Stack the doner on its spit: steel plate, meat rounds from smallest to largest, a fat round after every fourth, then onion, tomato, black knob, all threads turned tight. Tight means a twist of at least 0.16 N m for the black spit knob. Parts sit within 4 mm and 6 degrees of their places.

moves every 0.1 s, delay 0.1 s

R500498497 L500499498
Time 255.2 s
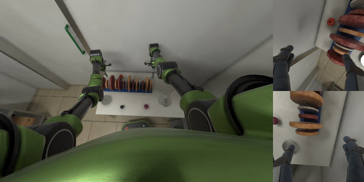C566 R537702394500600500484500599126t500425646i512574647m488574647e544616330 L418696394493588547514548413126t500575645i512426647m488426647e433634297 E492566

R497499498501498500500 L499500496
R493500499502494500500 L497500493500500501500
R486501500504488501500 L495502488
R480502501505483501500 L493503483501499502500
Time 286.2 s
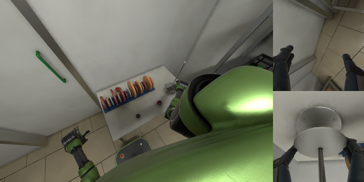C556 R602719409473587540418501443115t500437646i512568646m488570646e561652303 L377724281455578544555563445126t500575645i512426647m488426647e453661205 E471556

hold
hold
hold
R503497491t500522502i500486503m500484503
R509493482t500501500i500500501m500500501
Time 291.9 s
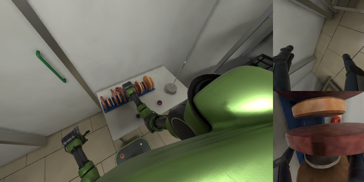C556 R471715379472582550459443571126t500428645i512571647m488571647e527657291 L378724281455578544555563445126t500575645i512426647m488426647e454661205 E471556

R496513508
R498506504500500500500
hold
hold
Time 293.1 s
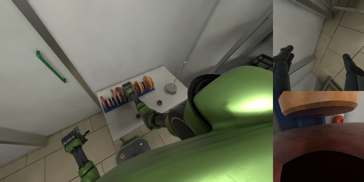C556 R470719381471582550459443571126t500428645i512571647m488571647e525656294 L378724281455578544555563445126t500575645i512426647m488426647e454661205 E471556

R501500500t500504500i500496500m500496500
R501500501t500512500i500488500m500488500
Rt500512500
Rt500512500i500489500m500489500
Rt500511500i500489500m500489500
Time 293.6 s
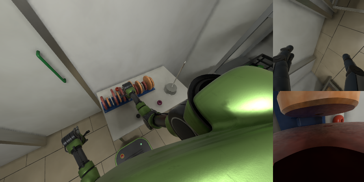C556 R470719382471582550459443571101t500441646i512559647m488559647e525656294 L378724281455578544555563445126t500575645i512426647m488426647e454661205 E471556

Rt500512500i500489500m500489500
Rt500511500i500489500m500489500
Rt500503500i500499500m500498500
R501499499t500511501i500494501m500493501
Rt500518500i500488501m500488501
R501493498t500520500i500486501m500486501
R502483496t500520499i500485500m500484500
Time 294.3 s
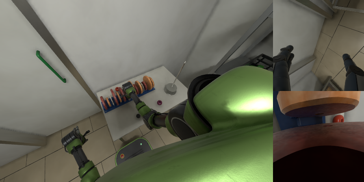C556 R470719382471582550459443571090t500447645i512554647m488554647e525656294 L378724281455578544555563445126t500575645i512426647m488426647e454661205 E471556

R504468494501500501500i500484500m500483500
R505453492501501502500
R508442491504502505500m500485500
R510436492508503509500
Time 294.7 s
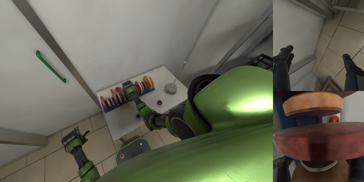C556 R471708380471581551460442571088t500448645i512552647m488553647e527658291 L378724281455578544555563445126t500575645i512426647m488426647e454661205 E471556

R513437495512504513500
R515441498514506516500i500497500m500480500
R517445501515507517500
R518448502515508518500
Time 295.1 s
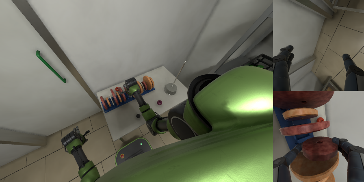C556 R475688379463569562473428564084t500449645i512544647m488555646e533660283 L378724281455578544555563445126t500575645i512426647m488426647e454661205 E471556

R520450504515509518500
R521451504515509519500
R523451505514510519500
R525451505514511519500
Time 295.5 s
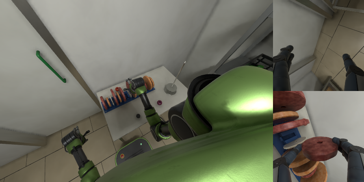C556 R481671381457549576496415553084t500449645i512544647m488555646e539661275 L378724281455578544555563445126t500575645i512426647m488426647e454661205 E471556

R528451506513512518500
R530451506512512518500
R533452506512512518500
R536453506511513519500
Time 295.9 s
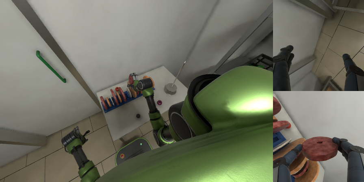C556 R490654383459529587521411540084t500449645i512544647m488555646e541662269 L378724281455578544555563445126t500575645i512426647m488426647e454661205 E471556

R539454507511513519500
R541455507510514519500
R544456507509514519500
R546458507508514519500
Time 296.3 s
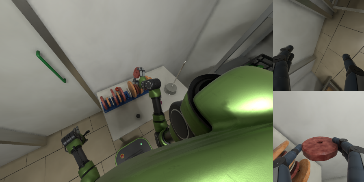C556 R503639386469511594545414525084t500449645i512544647m488555646e542662265 L378724281455578544555563445126t500575645i512426647m488426647e454661205 E471556

R550460507507514519500
R552462508507515519500
R556465509506515519500
R559468510505515520500
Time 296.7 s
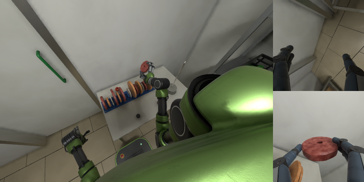C556 R519626390484499599565425510084t500449645i512544647m488556646e542662265 L378724281455578544555563445126t500575645i512426647m488426647e454661205 E471556

R563472510504514520500
R565476511503514520500
R567480511501513519500
R568484512500513519500
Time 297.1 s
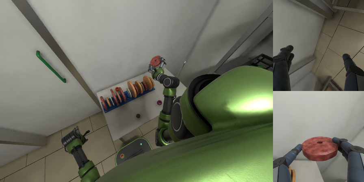C556 R540617394500493600581442496084t500449645i512544647m488556646e542662270 L378724281455578544555563445126t500575645i512426647m488426647e454661205 E471556

R569487512500512518500
R570491513500511518500
R570495513499511518500
R570498513499511518500
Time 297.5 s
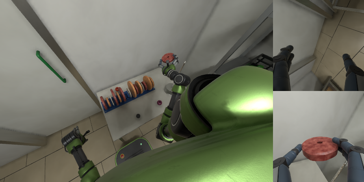C556 R566613399516497599591462484084t500449645i512544647m488556646e547661278 L378724281455578544555563445126t500575645i512426647m488426647e454661205 E471556

R568502514500511518500
R566506514502512519500
R559512514504513519500i500498500m500478500
R550517512506514518500
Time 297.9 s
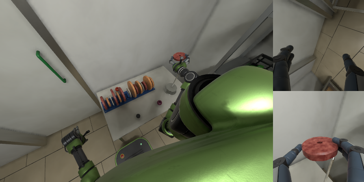C556 R586614404527501596594480474084t500449645i512545647m488556646e552660285 L377724281455578544555563445126t500575645i512426647m488426647e454661205 E471556

R537518510506513515500
R526517506506512511500
R515512503504509507500
hold
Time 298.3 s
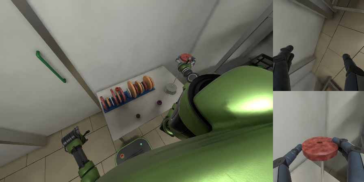C556 R599620407540500592592498460084t500449645i512545647m488556646e552660284 L377724281455578544555563445126t500575645i512426647m488426647e453661205 E471556

R502501499
hold
R500499498
hold
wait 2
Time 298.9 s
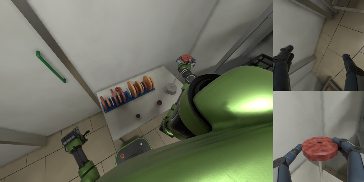C556 R600622408543500590590500457084t500449645i512545647m488556646e552660284 L377724281455578544555563445126t500575645i512426647m488426647e454661205 E471556

R499498498
hold
R499498498
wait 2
R497501496500500498500
R495505494500500496500
R495512495
R497519496
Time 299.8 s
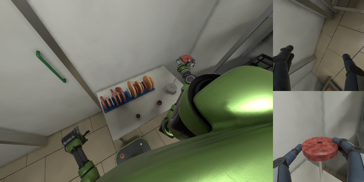C556 R599623407543499590590497457084t500449645i512545647m488556646e550660282 L377724281455578544555563445126t500575645i512426647m488426647e454661205 E471556

R499528498
R499537498
R499550499
R499561499
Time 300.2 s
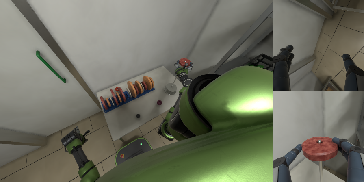C556 R598635407543499590590497457084t500449645i512545647m488556646e548661278 L377724281455578544555563445126t500575645i512426647m488426647e454661205 E471556

R499568498
R500571498
R500573498
R500573498
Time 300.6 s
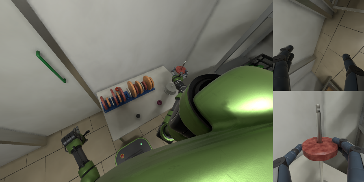C556 R598658407543499590590497457084t500449645i512545647m488556646e546661275 L377724281455578544555563445126t500575645i512426647m488426647e454661205 E471556

R499573498
R499572498
R499573498
R499572498
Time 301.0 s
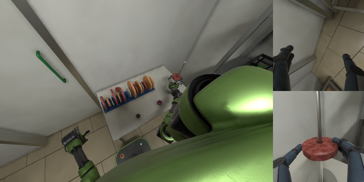C556 R598685407543499590590497457084t500449645i512545647m488556646e547661277 L377724281455578544555563445126t500575645i512426647m488426647e454661205 E471556

R499570498
R499565498
R499553498
R499541498
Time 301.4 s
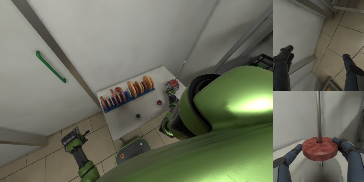C556 R598706406543498590590497457084t500449645i512545647m488556646e552659285 L377724281455578544555563445126t500575645i512426647m488426647e453661205 E471556

R499530498
R499523498
R499514498
hold
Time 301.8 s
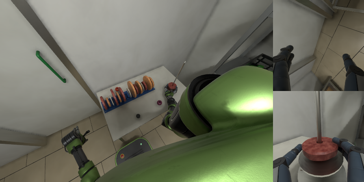C556 R598714406543498590590497457084t500450645i512545647m488556646e557657293 L377724281455578544555563445126t500575645i512426647m488426647e454661205 E471556

hold
hold
hold
R494499490t500509500i500499500m500489501
R489498480500499499500t500499500i500499500m500500501
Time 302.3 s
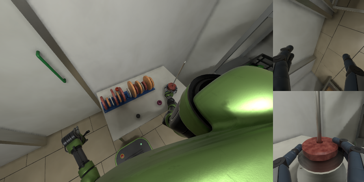C556 R598714406543499590590497457084t500449645i512545647m488556646e557657293 L377724281455578544555563445126t500575645i512426647m488426647e454661205 E471556

R480493468501496498500t500498500i500502500m500501500
R473484463502492495500t500496500i500504500m500503500
R465475467502487492500t500491500i500513500m500509500
R459470474501482490500t500484500i500520500m500516500
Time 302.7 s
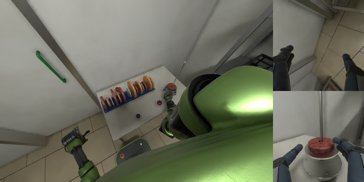C556 R590711396536496593593493463090t500446645i512549647m488559647e549661279 L378724281455578544555563445126t500575645i512426647m488426647e454661205 E471556

R454470481500479489500m500511500
R451472485498478489500m500503500
R448475487497478489500t500497500i500504499m500496500
R446476487495478488500
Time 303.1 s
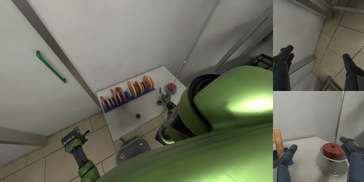C556 R574701390513495599597481487117t500433645i512565647m488567647e542662268 L377724281455578544555563445126t500575645i512426647m488426647e454661205 E471556

R446479487494479488500
R446481487493479488500
R446483487492480487500
R446484486492480487500
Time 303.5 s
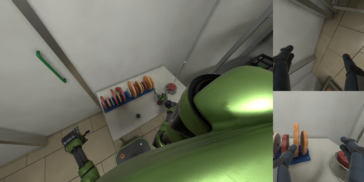C556 R555695386489503599594467511116t500433645i512566647m488566647e538661261 L378724281455578544555563445126t500575645i512426647m488426647e454661205 E471556

R447485486491481486500
R447486485491481486500
R447486484491482485500
R447487483491483484500
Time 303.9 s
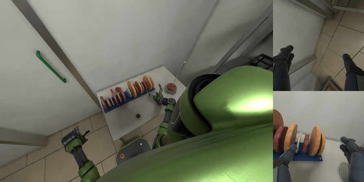C556 R537691381470516594583455534116t500433645i512566647m488566647e537661256 L378724281455578544555563445126t500575645i512426647m488426647e454661205 E471556

R447486482491483484500
R447485482492484483500
R445485481493484482500
R443484480494484482500
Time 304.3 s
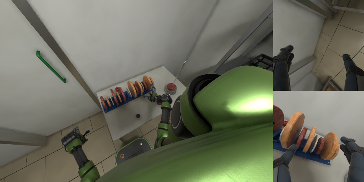C556 R519687375458532585565445552116t500433645i512566647m488566647e539660252 L378724281455578544555563445126t500575645i512426647m488426647e454661205 E471556

R440483479495484482500
R438483479496484482500
R436483478497484482500
R434485477498484483500
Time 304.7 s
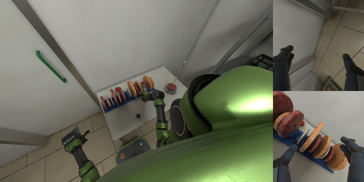C556 R499682368452546575541436565116t500433645i512566647m488566647e544661253 L378724281455578544555563445126t500575645i512426647m488426647e454661205 E471556

R433487476499485484500
R433490475500486485500
R433493474500486486500
R433497473500486487500
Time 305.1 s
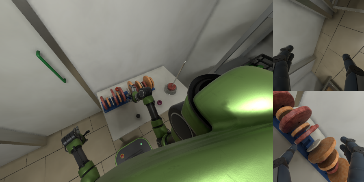C556 R476679360450555567518431570116t500433645i512566647m488566647e545661261 L378724281455578544555563445126t500575645i512426647m488426647e454661205 E471556

R434502472500486487500
R434506472500487486500
R435512472499488485500
R436517474499488483500
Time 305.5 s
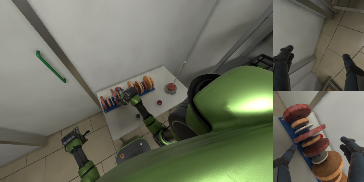C556 R454681350450563560496430571116t500433645i512566647m488566647e538662271 L378724281455578544555563445126t500575645i512426647m488426647e454661205 E471556

R440525478498489481500
R445532483498490479500
R454541494497492478500
R464547505496494478500
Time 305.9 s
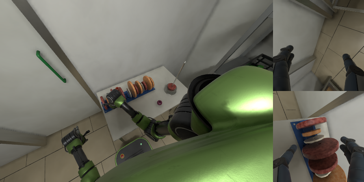C556 R436691344460574554473434570116t500433645i512566647m488566647e523659280 L378724281455578544555563445126t500575645i512426647m488426647e454661205 E471556

R473551517496496483500
R481551524497498489500
R486545524
R490537521500500498500
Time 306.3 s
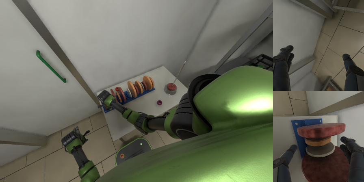C556 R428710351471582550460442571116t500433645i512566647m488566647e510653288 L378724281455578544555563445126t500575645i512426647m488426647e454661205 E471556

R493528517
R494521513500500500500
R497513509
hold
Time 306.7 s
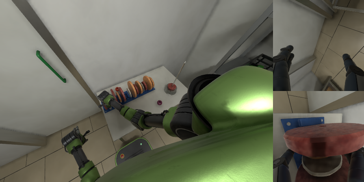C556 R425717356472582550460443571116t500433645i512566647m488566647e505650292 L378724281455578544555563445126t500575645i512426647m488426647e454661205 E471556

hold
hold
R501499499
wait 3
R501500500
hold
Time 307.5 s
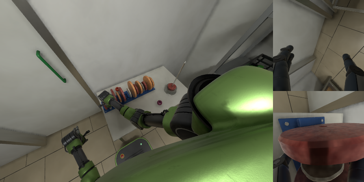C556 R425717356472582550460443571116t500433645i512566647m488566647e505650293 L378724281455578544555563445126t500575645i512426647m488426647e454661205 E471556

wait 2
R501501502t500504500i500496500m500497500
R502503504t500512500i500488500m500489500
Rt500512500i500488500m500489500
Rt500512500i500488500m500489500
Rt500503501i500498501m500499501
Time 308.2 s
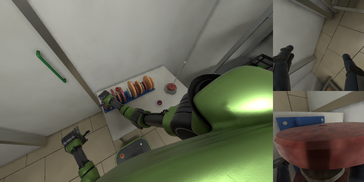C556 R425718357472582550460443571101t500441645i512558646m488558647e505650293 L378724281455578544555563445126t500575645i512426647m488426647e454661205 E471556

Rt500510501i500493501m500494501
Rt500517502i500487502m500488502
Rt500519501i500484501m500484501
Rt500520501i500482501m500483501
hold
R501494499
R502484497
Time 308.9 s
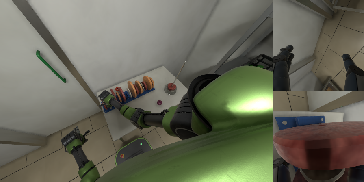C556 R426718357472582550460443571098t500443645i512558646m488558647e505650293 L378724281455578544555563445126t500575645i512426647m488426647e454661205 E471556

R504469495
R505455491501500501500
R508443490502500503500
R511436489505500507500
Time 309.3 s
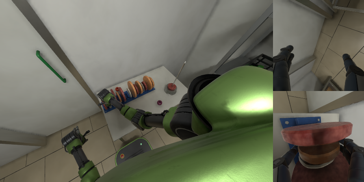C556 R427706355471581550460442571098t500443645i512558646m488558647e508652291 L378724281455578544555563445126t500575645i512426647m488426647e454661205 E471556

R515433491507502511500
R520433494509503515500
R524435500510505518500
R529438506510506520500
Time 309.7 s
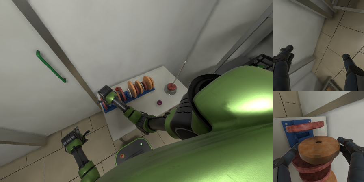C556 R433681354459570559474429566098t500443645i512558646m488558647e517657285 L378724281455578544555563445126t500575645i512426647m488426647e454661205 E471556

R533442511509508521500
R537444515509509521500
R540447519508511521500
R543449521508512520500
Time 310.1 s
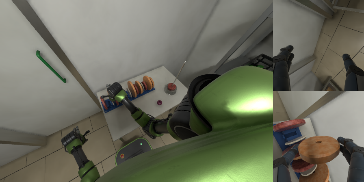C556 R443665358452555568496421561098t500443645i512558646m488558647e527660280 L378724281455578544555563445126t500575645i512426647m488426647e454661205 E471556

R546452523506513519500
R548455524506513518500
R550457525505513518500
R552460525505514517500
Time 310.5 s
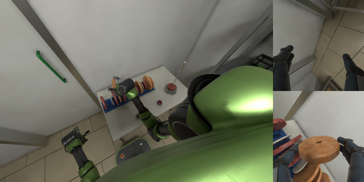C556 R458649367452540578522419555098t500443645i512558646m488558647e534661277 L378724281455578544555563445126t500575645i512426647m488426647e454661205 E471556

R554462525504514517500
R555465525504515516500
R556467525503515515500
R558469524503515515500
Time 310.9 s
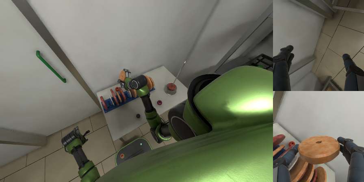C556 R476637376459529587545424546098t500443645i512558646m488558647e538661276 L378724281455578544555563445126t500575645i512426647m488426647e454661205 E471556

R559471523503514514500
R561473522503514514500
R562475521503514513500
R563476520502514513500
